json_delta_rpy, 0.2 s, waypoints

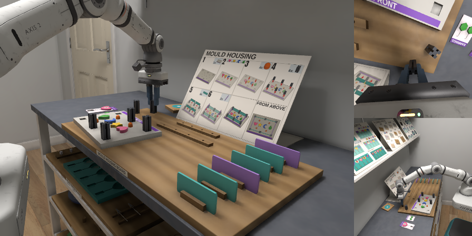R 598 469 63, 0 0 -100, -55 83 -1, 19. Camera 241 -497 305, 41 86 -29, 90 -43 2

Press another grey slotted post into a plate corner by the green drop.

{"arm": {"position": {"x": -0.8, "y": -0.4, "z": 13.9}, "rotation": {"roll": 0.0, "pitch": 0.0, "yaw": -0.8}, "grip": 0.00}}
